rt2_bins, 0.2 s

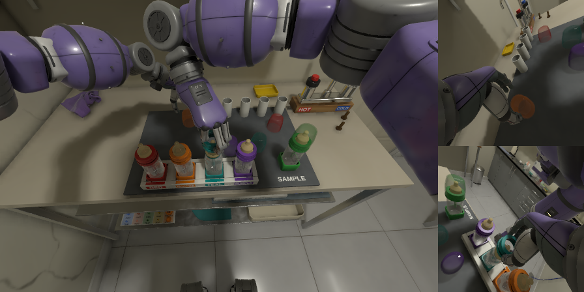R 419 -1 189, 0 -1 -100, -88 -48 0, 44, tips 15 18 124, 24 77 125, 6 78 125, -10 43 56. L 659 95 94, 0 0 -100, -61 80 0, 62, tips 15 -8 125, 24 -85 126, 6 -85 125, -10 -40 66. Base. Head -3 53. Camera 166 -4 488, 61 -3 -80, -5 -100 0

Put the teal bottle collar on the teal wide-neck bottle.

0 128 128 112 128 128 128 178 128 128 128 128 128 128 128 128 128 128 128 128 128 128 128 128 128 128 90 128 128 128 128 128 128 128 128 128 128 128 128 128 128 128 128 128
